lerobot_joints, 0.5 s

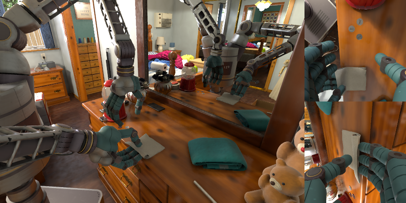R joints 43 77 33 128 -12 -40 99, 619 53 36, 58 57 -58, -41 -41 -81, 15, tips 0 -23 231, 37 20 234, 0 21 234, -37 20 234. L joints 26 42 26 120 -67 44 -82, 549 236 114, -5 4 -100, 70 71 -1, 109, tips 0 70 232, 37 -67 234, 0 -68 235, -37 -67 235. Torso joints 226. Camera 748 -547 562, -7 90 -42, 100 7 -1
{"right_j1.pos": 43.0, "right_j2.pos": 76.8, "right_j3.pos": 32.5, "right_j4.pos": 127.9, "right_j5.pos": -12.0, "right_j6.pos": -39.7, "right_j7.pos": 99.0, "right_grip.pos": 8, "right_thumb_x.pos": 0.0, "right_thumb_y.pos": -23.0, "right_thumb_z.pos": 231.1, "right_index_x.pos": 36.8, "right_index_y.pos": 20.5, "right_index_z.pos": 234.5, "right_middle_x.pos": 0.0, "right_middle_y.pos": 20.7, "right_middle_z.pos": 234.4, "right_ring_x.pos": -36.8, "right_ring_y.pos": 20.0, "right_ring_z.pos": 234.1, "left_j1.pos": 26.2, "left_j2.pos": 42.1, "left_j3.pos": 25.5, "left_j4.pos": 120.1, "left_j5.pos": -66.6, "left_j6.pos": 43.5, "left_j7.pos": -81.7, "left_grip.pos": 54, "left_thumb_x.pos": 0.0, "left_thumb_y.pos": 70.2, "left_thumb_z.pos": 231.8, "left_index_x.pos": 36.8, "left_index_y.pos": -67.4, "left_index_z.pos": 234.4, "left_middle_x.pos": 0.0, "left_middle_y.pos": -67.5, "left_middle_z.pos": 234.7, "left_ring_x.pos": -36.8, "left_ring_y.pos": -67.2, "left_ring_z.pos": 234.8, "t1.pos": 226.2}

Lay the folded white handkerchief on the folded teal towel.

{"right_j1.pos": 42.8, "right_j2.pos": 76.9, "right_j3.pos": 32.6, "right_j4.pos": 127.8, "right_j5.pos": -11.9, "right_j6.pos": -39.8, "right_j7.pos": 98.9, "right_grip.pos": 8, "right_thumb_x.pos": 0.0, "right_thumb_y.pos": -23.6, "right_thumb_z.pos": 231.8, "right_index_x.pos": 36.9, "right_index_y.pos": 20.5, "right_index_z.pos": 234.4, "right_middle_x.pos": 0.0, "right_middle_y.pos": 20.2, "right_middle_z.pos": 234.1, "right_ring_x.pos": -36.9, "right_ring_y.pos": 21.2, "right_ring_z.pos": 234.0, "left_j1.pos": 26.2, "left_j2.pos": 42.1, "left_j3.pos": 25.5, "left_j4.pos": 120.1, "left_j5.pos": -66.6, "left_j6.pos": 43.5, "left_j7.pos": -81.7, "left_grip.pos": 55, "left_thumb_x.pos": 0.0, "left_thumb_y.pos": 70.0, "left_thumb_z.pos": 231.8, "left_index_x.pos": 36.9, "left_index_y.pos": -67.2, "left_index_z.pos": 234.5, "left_middle_x.pos": 0.0, "left_middle_y.pos": -67.5, "left_middle_z.pos": 234.7, "left_ring_x.pos": -36.9, "left_ring_y.pos": -67.0, "left_ring_z.pos": 234.9, "t1.pos": 226.2}
